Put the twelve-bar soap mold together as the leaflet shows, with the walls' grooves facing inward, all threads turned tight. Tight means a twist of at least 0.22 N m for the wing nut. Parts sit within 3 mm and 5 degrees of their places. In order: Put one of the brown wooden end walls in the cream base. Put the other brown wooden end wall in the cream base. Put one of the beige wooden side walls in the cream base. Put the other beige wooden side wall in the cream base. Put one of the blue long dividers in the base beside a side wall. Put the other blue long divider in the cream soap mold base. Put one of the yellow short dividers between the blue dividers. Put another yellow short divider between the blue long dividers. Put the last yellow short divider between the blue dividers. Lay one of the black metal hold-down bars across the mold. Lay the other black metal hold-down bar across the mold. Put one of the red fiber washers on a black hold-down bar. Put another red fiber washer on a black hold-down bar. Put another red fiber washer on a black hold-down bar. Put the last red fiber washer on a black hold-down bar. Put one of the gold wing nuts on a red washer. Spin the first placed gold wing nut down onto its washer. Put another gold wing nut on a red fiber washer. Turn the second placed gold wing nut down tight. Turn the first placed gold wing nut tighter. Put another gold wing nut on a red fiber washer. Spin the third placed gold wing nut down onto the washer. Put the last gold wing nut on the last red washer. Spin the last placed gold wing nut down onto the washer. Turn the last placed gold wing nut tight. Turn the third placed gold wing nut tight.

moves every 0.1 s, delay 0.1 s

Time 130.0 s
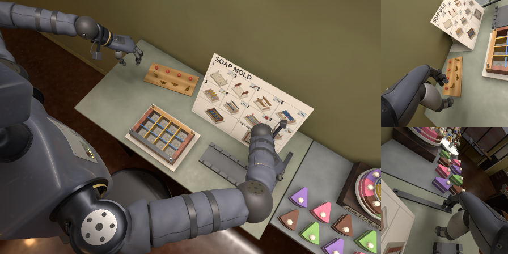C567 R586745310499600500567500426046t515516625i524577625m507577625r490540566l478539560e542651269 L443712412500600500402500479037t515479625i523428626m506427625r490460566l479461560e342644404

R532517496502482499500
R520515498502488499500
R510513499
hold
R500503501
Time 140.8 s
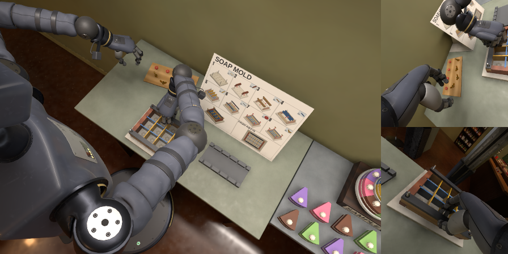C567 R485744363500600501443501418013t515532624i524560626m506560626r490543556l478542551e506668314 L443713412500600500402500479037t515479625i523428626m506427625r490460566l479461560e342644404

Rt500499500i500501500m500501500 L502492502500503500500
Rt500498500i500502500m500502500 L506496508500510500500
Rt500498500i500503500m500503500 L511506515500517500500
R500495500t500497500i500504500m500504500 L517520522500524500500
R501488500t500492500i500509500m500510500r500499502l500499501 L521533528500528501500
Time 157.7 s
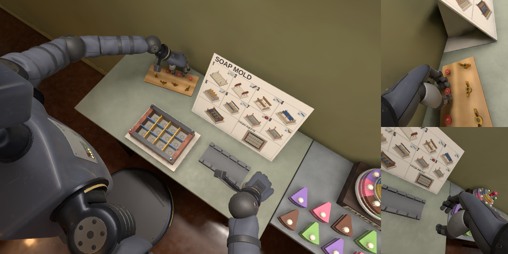C567 R555713288499600500574500567036t515521625i524572626m506572626r490540566l479539559e524635197 L491756428500600500400500495017t516470625i524440626m506436625r490460566l479461560e397681402

Lt500495500i500506500m500505500
Lt500501500i500502500m500505500
Li499500499m500505500
Lt500496499i499504499m500501500
Lt501489498i499506499m500500499r500500499l500500499
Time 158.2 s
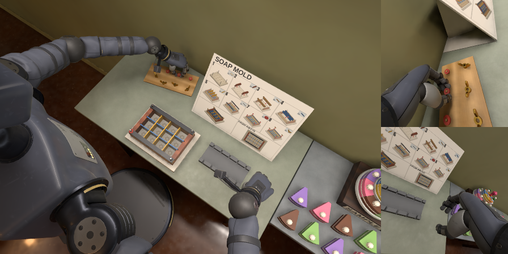C567 R555713288499600500574500567036t515521625i524572626m506572626r490540566l479539559e524635197 L491757427500600500400500495012t515470625i524444626m506443626r490460566l479461560e397681402

Lt501486497i499507498m500501498r500500497l500500497
Lt501488497m500503498
Lr500500497l501500497
Lt502490497r500500497l501499497
Lm499504498r500500497
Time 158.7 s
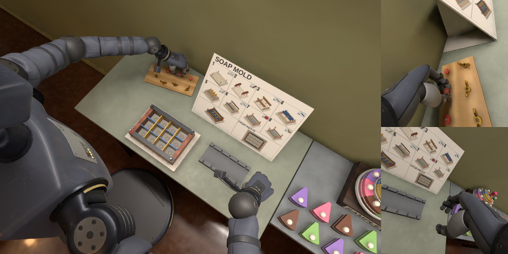C567 R555713288499600500574500567036t515521625i524572626m506572626r490540566l479539559e524635197 L491757427500600500400500495009t514467625i524445626m507441625r490460563l479461557e397681402

Lt503489497r500500497l500500498
L500499500i498507498r500500497l500500498
L500493500l500500498
L500487499500501500500t502489497r500499497l500499498
L499480494500504500500i498508497l500499498
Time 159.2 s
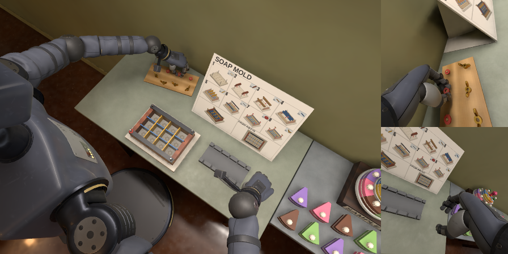C567 R555713288499600500574500567036t515521625i524572626m506572626r490540566l479539559e524635197 L491755427500600500400500495009t515467625i524445626m506442625r491460559l479460553e397681402

L499476487500509500500e491488509
L498475474500517500500t502488497m500504499r499499499l500499499
L497478462500525500500
L497482453500530500500t502487496i498508497m500505498r499498499l500499499
L498484449500531500500
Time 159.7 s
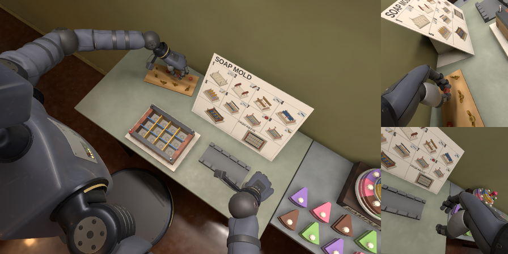C567 R555713288499600500574500567036t515521625i524572626m506572626r490540566l479539559e524635197 L490743415501600501403501524008t514467625i524445626m506442625r490459556l478459551e392676406

L498487446499531500500
L497489445499531500500
L497490445500530500500
L497491445500530501500
L497492445499530501500
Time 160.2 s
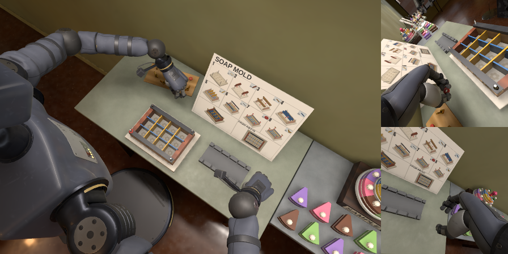C567 R555713288499600500574500567036t515521625i524572626m506572626r490540566l479539559e524635197 L489737386501600501431500572008t514466624i525445626m506442625r490458556l478458551e395677406

L497493445499530500500e524500495
L497493445500530500500
L497494446500529501500
L497495446500529501500
L497496445500530500500
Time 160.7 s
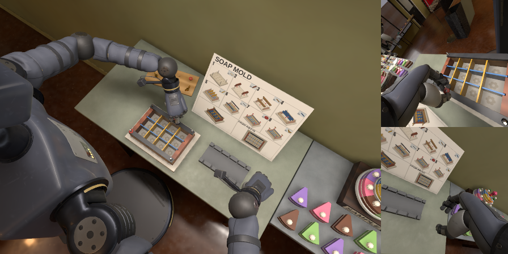C567 R555713288499600500574500567036t515521625i524572626m506572626r490540566l479539559e524635197 L487733357501600500479500598008t514466624i525445626m506442625r490458556l478458551e408677402

L497497445500531500500
L497498446500531500500
L497501449500530501500
L497503453500529501500
L498505462499525500500
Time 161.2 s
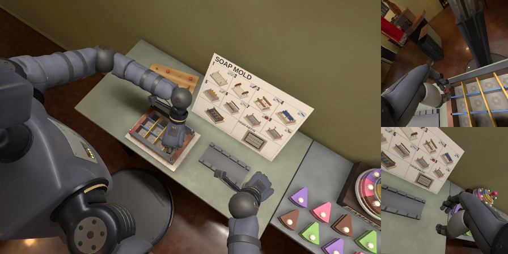C567 R555713288499600500574500567036t515521625i524572626m506572626r490540566l479539559e524635197 L486733328500600500535500594008t514466624i525445626m506442625r490458556l478458551e428680390

L499507473499520500500
L499509485500511500500
L499510493
L499507498500500500500
hold
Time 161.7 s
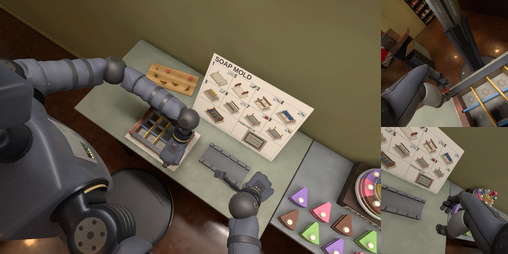C567 R555713288499600500574500567036t515521625i524572626m506572626r490540566l479539559e524635197 L486737318500600500557500582008t514466624i525445626m506442625r490458556l478458551e438681379

hold
hold
L500501501
L500502501
L500503501
L500503500
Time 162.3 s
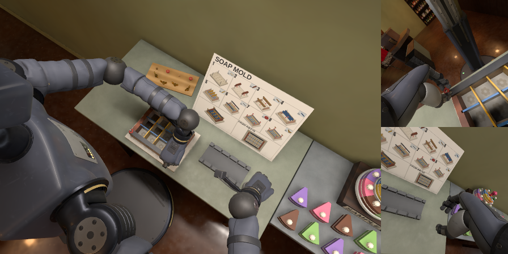C567 R555713288499600500574500567036t515521625i524572626m506572626r490540566l479539559e524635197 L486738318500600499557500582008t514466624i525445626m506442625r490457556l478458551e438681379

L500504500e501498501
L500504500
hold
hold
hold
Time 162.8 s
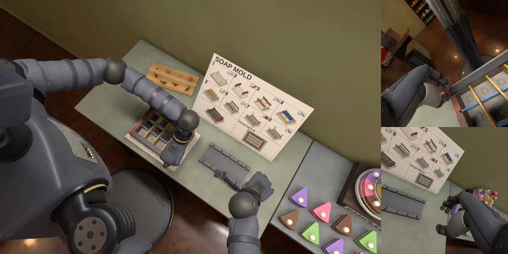C567 R555713288499600500574500567036t515521625i524572626m506572626r490540566l479539559e524635197 L486739318500600499557500582008t514467624i525445626m506442625r490458556l478458551e439681379

L500501500t503487496i497509496r500499500
L500503500
L500505500
L500506500
L500505500
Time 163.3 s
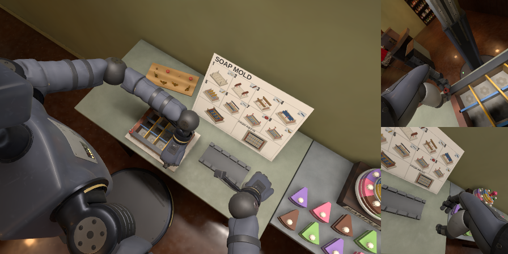C567 R555713288499600500574500567036t515521625i524572626m506572626r490540566l479539559e524635197 L486741318500600499557500582008t514467625i524445626m506442625r490457556l478458551e439681379

L500504500
hold
hold
Li498508498m500503499
hold
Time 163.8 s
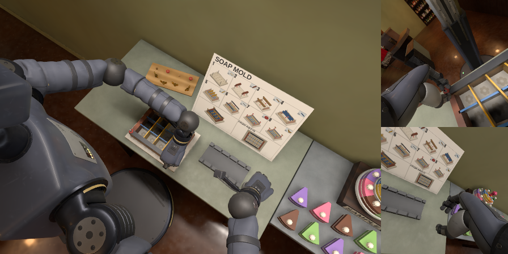C567 R555713288499600500574500567036t515521625i524572626m506572626r490540566l479539559e524635197 L486741318500600499557501582008t514467625i524446625m506442625r490457556l478458551e439682378

Lt502490497i499506498
L500502500t501497499i500502499m500501499
L500500500t500501500i500499499m500499500
Lt500502500i500498500m500498500
L500498501t500503500i500496500m500496500
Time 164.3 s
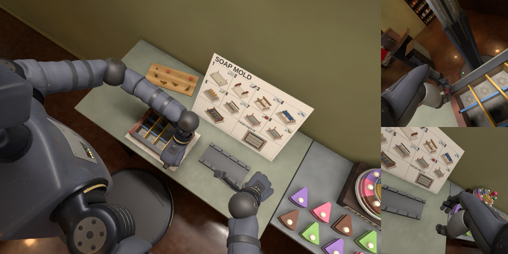C567 R555713288499600500574500567036t515521625i524572626m506572626r490540566l479539559e524635197 L486741318500600499557500582010t514469625i524446626m506442625r490457556l478458551e438682378

L499493500t500504500i500496500m500495500
L499487501500499500500t501510499i499484499m500488500r500502503l500501504
L499482503500494500500t501510500i499484500m500488501r500501503l500501503
L499479508500488500500t501507500r500502506l501502506
L498483521500479500500r500501503l500501503
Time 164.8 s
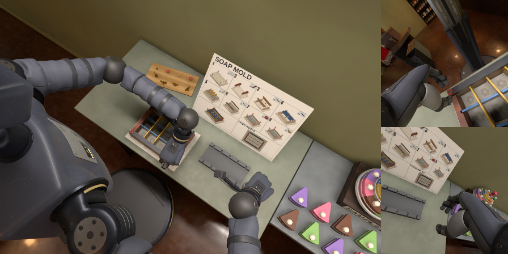C567 R555713288499600500574500567036t515521625i524572626m506572626r490540566l479539559e524635197 L486736318500600499554500584032t515478624i524432625m506430625r490458558l478459553e438681381

L497488534500471500500m501499500r500500502
L496494544499468500500r500500502l500500502
L497499549499467500500
L499503551500467500500r500500502e456496526
L501505551500467500500r500500502l501500502e459494522
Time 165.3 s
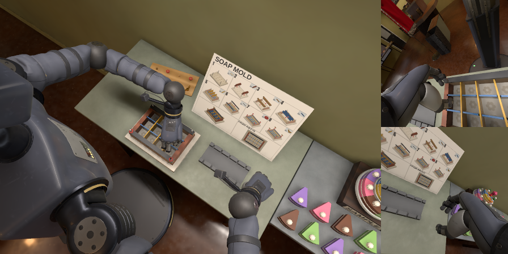C567 R555713288499600500574500567036t515521625i524572626m506572626r490540566l479539559e524635197 L484731339500600499500501600039t515481625i523427626m507427625r490459563l478461558e415680398

L502507551500468500500r500500502
L503508552500468500500
L505508552500468500500r500501501
L506510552500469500500r500501501
L508511552501469500500
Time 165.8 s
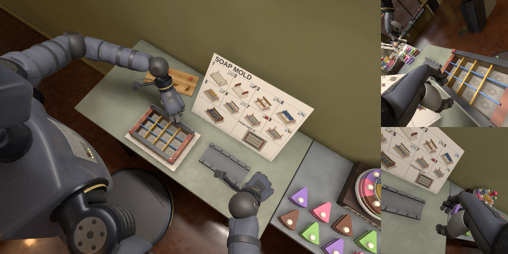C567 R555713288499600500574500567036t515521625i524572626m506572626r490540566l479539559e524635197 L485734364500600499448501586039t515481625i523427626m507427625r490459565l479461559e399678404

L510512551501469500500
L512512551500469500500
L513513551500469500500
L515514550501469500500
L517514548501470500500
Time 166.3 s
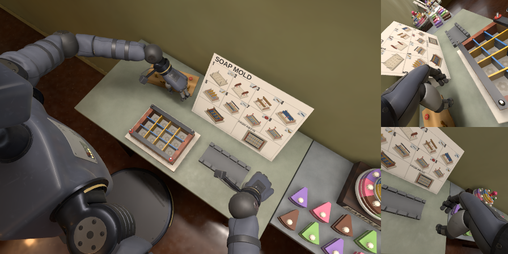C567 R555713288499600500574500567036t515521625i524572626m506572626r490540566l479539559e524635197 L491741392500600499410500543039t515481625i523427626m507427625r490460566l479461559e392679405

L520514546500471500500e515503497
L521514544501474500500e521502496
L522512538501483500500
L520511530501492500500
L516508520501497499500
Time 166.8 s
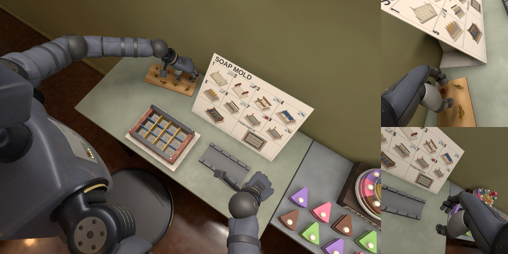C567 R555713288499600500574500567036t515521625i524572626m506572626r490540566l479539559e524635197 L500748416499600499400499497039t515481625i523427626m507427625r490460566l479461559e401680402

L510505511
L505502505
hold
hold
hold
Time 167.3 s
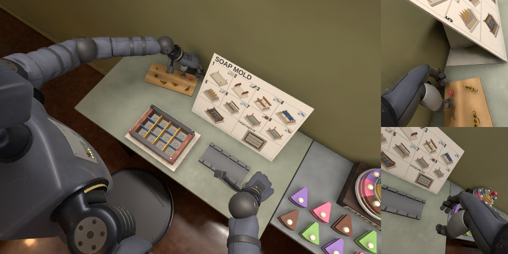C567 R555713288499600500574500567036t515521625i524572626m506572626r490540566l479539559e524635197 L505751422500600500400500494039t515481625i523427626m507427625r490460566l479461559e408680400

L500503500t500495500i500505500m500505500
L500506500t500494500
L500511500i500506500m500505500
L500513501t500495500i500506500m500505500
L500511501500500501500t500495500i500506500m500505500
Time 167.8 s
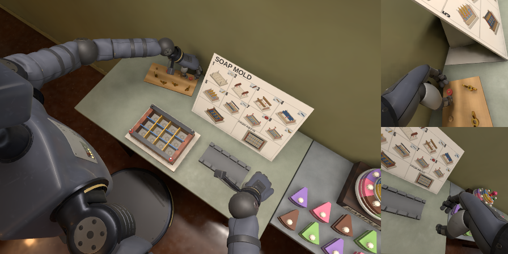C567 R555713288499600500574500567036t515521625i524572626m506572626r490540566l479539559e524635197 L505754423500600500400500494028t515475625i523432626m507432625r490460566l479461559e409681399

L500507500t500495500i500506500m500505500
Lt500495500i500506500m500505500
Lt500495500i500506500m500505500
L500500500t500495500i500506500m500506500
Lt500497500i500506500m500506500
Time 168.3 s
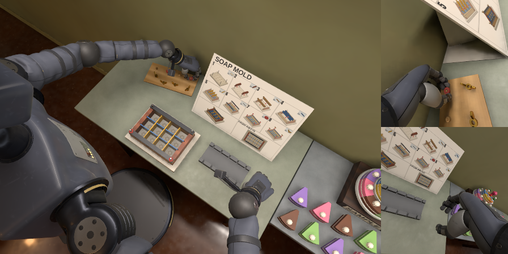C567 R555713288499600500574500567036t515521625i524572626m506572626r490540566l479539559e524635197 L505757423500600500400500494013t515468625i523441626m507440626r490460566l479461559e411682398

Lt500500499i500501500m500503500
Lt500494498i500503499m500502499
Lt501488497i499504498m499502498r500500497l500500498
Lt501487497i499505498m499503498
Lt501490497r500500497l501500497
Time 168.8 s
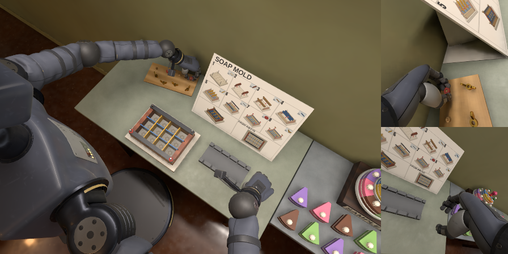C567 R555713288499600500574500567036t515521625i524572626m506572626r490540566l479539559e524635197 L505757423499600500400499494010t515467625i524443626m506442625r490460565l479461558e411682398

Lr500500497
Lr500500497l501499498
Ll500500498
L500499500i499505498r500500497l500500498
L500493500t501490497m500504498l500500498
L500484500r500499497l500499498
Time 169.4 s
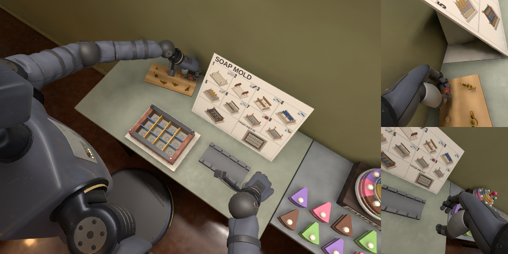C567 R555713288499600500574500567036t515521625i524572626m506572626r490540566l479539559e524635197 L505757423500600500400500494010t515467624i524443626m506442625r490460560l479460555e411682398

L500469498l500499498
L500455494i499506498l500499498
L500444488t501489497r500499499
L500441479t501488497i498507498m500505498l500499499e487480516
L501443468500498501500r500499499e490481513
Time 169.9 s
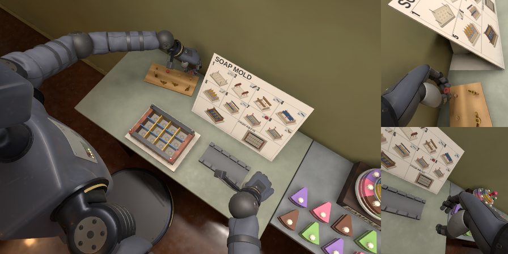C567 R555713288499600500574500567036t515521625i524572626m506572626r490540566l479539559e524635197 L505738420500600500400500494009t515466624i524443626m506442625r490459557l478459552e405677404

L501450459500496501500r499499499e495486509
L501458452499491500500
L501466447499485500500
L501476442499480500500
L501485440499478500500
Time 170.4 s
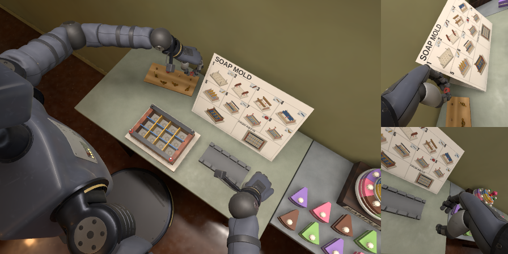C567 R555713288499600500574501567036t515521625i524572626m506572626r490540566l479539559e524635197 L506713398499600500402500481009t515466624i523443626m506442625r490458556l478458551e403671407

L501496440499476500500
L502505441500475501500
L502515442500474501500
L501524445500474500500
L500535453500476500500e526525458
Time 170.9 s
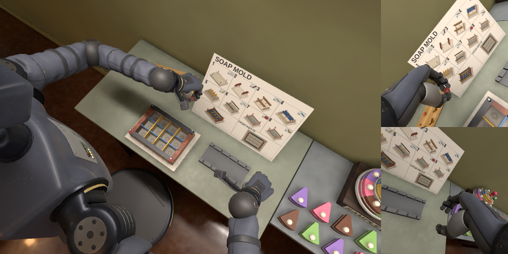C567 R555713288499600500574500567036t515521625i524572626m506572626r490540566l479539559e524635197 L507714364499600499422499437009t515466624i523443626m506442625r490458556l478458551e423684390

L500541461500479500500e519522460
L500541474500485500500e509519469
L499538485500491500500e502515478
L499529494
L500518498
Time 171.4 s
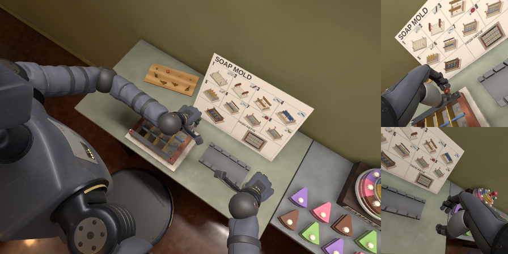C567 R555713288499600500574500567036t515521625i524572626m506572626r490540566l479539559e524635197 L507734348499600500443500418009t515466624i523443626m506442625r490458556l478458551e427693375

L500508500
hold
hold
hold
L499502500
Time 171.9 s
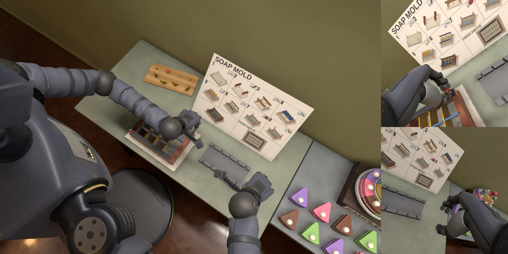C567 R555713288499600500574500567036t515521625i524572626m506572626r490540566l479539559e524635197 L507737348500600500443500418009t515466624i523443626m506442625r490458556l478458551e427694375

L499503499
L499504499
L500503500
L500503500
L500503500
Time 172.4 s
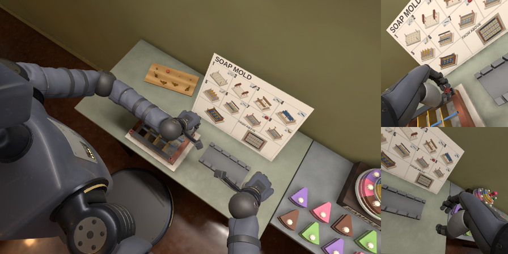C567 R555713288499600500574500567036t515521625i524572626m506572626r490540566l479539559e524635197 L507739348500600500443499418009t515466624i523443626m506442625r490458556l478458551e427695375

L500503500
hold
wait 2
L500501500
L500502500
L499505500
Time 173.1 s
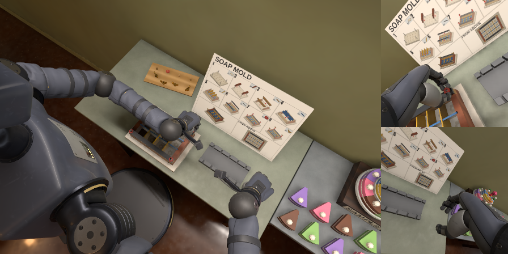C567 R555713288499600500574500567036t515521625i524572626m506572626r490540566l479539559e524635197 L507740348500600500443499418009t515466624i523443626m506442625r490458556l478458551e426695374

L499506500
L500505500t500489496i499508497m500504498r500499499
L500503500
hold
hold
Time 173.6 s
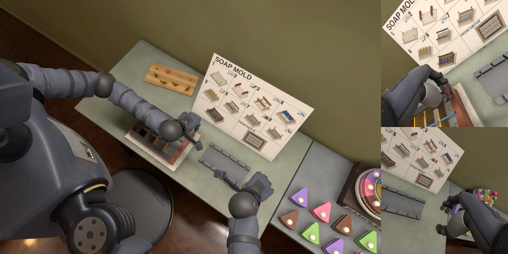C567 R555713288499600500574500567036t515521625i524572626m506572626r490540566l479539559e524635197 L507742348500600500443500418009t515467624i524444626m506442625r490457556l478458551e426695374

hold
L500501500t501494499i499503499m500502500
L500500500t501500500i500499500m500500501
Lt500501500i500498500m500498500
L500499500t500502500i500497500m500497500
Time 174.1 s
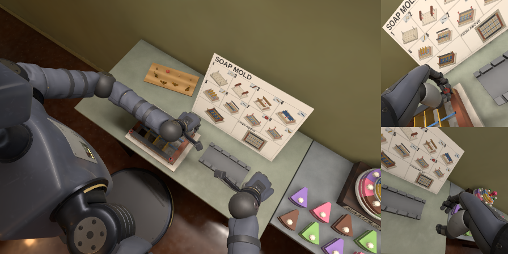C567 R555713288499600500574500567036t515521625i524572626m506572626r490540566l479539559e524635197 L507742348500600500443500418011t515468624i524443626m506442625r490457556l478458551e426695374

L500494500t500503500i500497500m500495500
L499487501t500508500i500489500m500491500r500501502l500501501
L498480504500501500500t500511500i500485500m500487500r501503503l500500503
L497477509500503500500r500502506l500501504
L493480522500507500500r500501504l501503504e489489526
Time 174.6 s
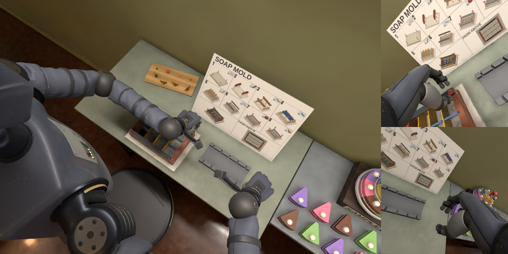C567 R555713288499600500574500567036t515521625i524572626m506572626r490540566l479539559e524635197 L507737348500600500443499418028t514475624i524433626m506433625r490458557l478459552e426694375

L488488535500512500500t501502500i500498500r500500503l501502505e477486537
L484495547500515500500r500500502e464484542
L481500553500516500500r500500502e456483541
L480504555500516500500r500500502l500500502e453481538
L480506555499516500500r500500502
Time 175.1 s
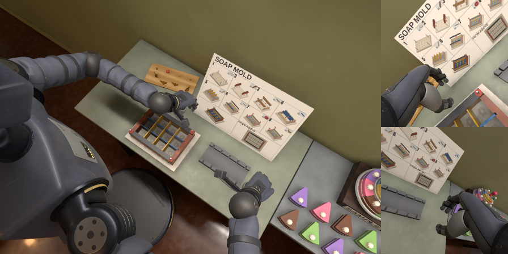C567 R555713288499600500574500567036t515521625i524572626m506572626r490540566l479539559e524635197 L500731368500600500426500432040t515481624i524426626m506426625r490460563l478461558e412687393

L481508555499516500500r500500502
L481510554500516500500r500500502
L481512554500516500500
L481513554500515500500e472476516
L482514554500515500500
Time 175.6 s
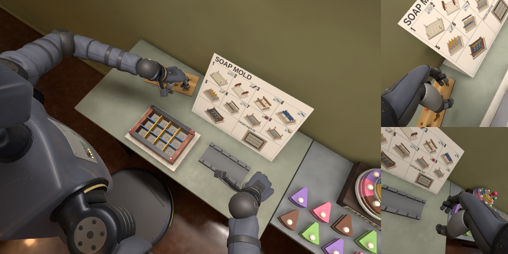C567 R555713288499600500574500567036t515521625i524572626m506572626r490540566l479539559e524635197 L489736397499600500410499457040t515481624i524426626m506426625r490460566l478461560e390676406

L482515553500516500500
L483517550500516500500
L484518547500515500500
L487517538500513499500
L490516528500511499500
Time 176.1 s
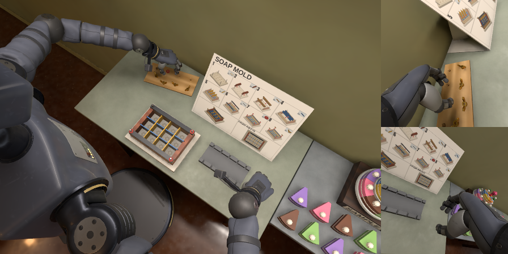C567 R555713288499600500574500567036t515521625i524572626m506572626r490540566l479539559e524635197 L479746426499600500401499486040t515481624i524426626m506426625r490460566l478461560e383666411

L494514516500507500500
L497511507
L499507501
hold
hold
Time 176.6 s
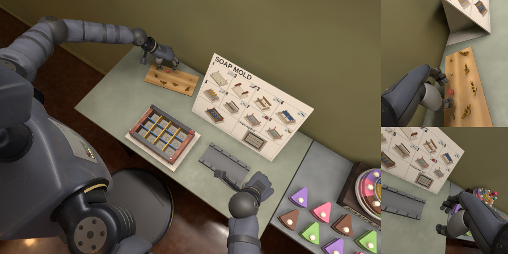C567 R555713288499600500574500567036t515521625i524572626m506572626r490540566l479539559e524635197 L476751433499600499400499494040t515481624i524426626m506426625r490460566l478461560e385669410

hold
L500502500t500495500i500506500m500504501
L500506500
L501510500500501499500t500495500i500506500m500505500
L500512501t500495500i500506500m500506500
